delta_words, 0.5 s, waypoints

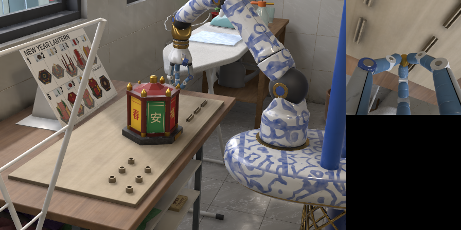R 40 589 1835, -1 100 0, -94 -1 33, 11, tips 0 -12 145, 13 8 145, -12 7 145. Base. Camera 671, 1 36 93, 100 -3 0

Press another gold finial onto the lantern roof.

R left 8 up 91 near 175 ccw 4 tipright 1 close 1t500521487i474484481m526486481
